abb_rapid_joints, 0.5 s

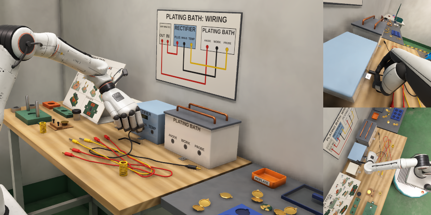R joints -24 25 90 -68 88 113, 677 94 836, 32 -2 -95, -6 -100 0, 0, tips 23 54 155, 26 75 156, 10 63 90, -14 59 80, -31 59 73. Torso joints 318. Base. Camera -134 -1063 1323, 61 75 -26, 78 -63 2
MoveAbsJ [-23.9,24.6,90.2,-68.4,88.1,113.1], vmax, fine, tool0;
g_MoveTo 0.0;
Set_thumb [22.7,53.7,154.9];
Set_index [26.4,75.4,156.2];
Set_middle [9.6,62.8,90.4];
Set_ring [-14.0,59.4,80.3];
Set_little [-31.0,59.1,72.7];
Set_torso [318.3];
Set_base [0.0,0.0,0.0];

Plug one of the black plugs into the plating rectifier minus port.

MoveAbsJ [-23.3,27.0,86.6,-68.6,88.5,111.8], vmax, fine, tool0;
g_MoveTo 0.5;
Set_thumb [27.1,73.1,144.8];
Set_index [30.5,57.4,146.3];
Set_middle [9.6,63.5,90.2];
Set_ring [-14.8,60.7,79.9];
Set_little [-30.2,59.2,73.4];
Set_base [-0.5,0.0,0.0];
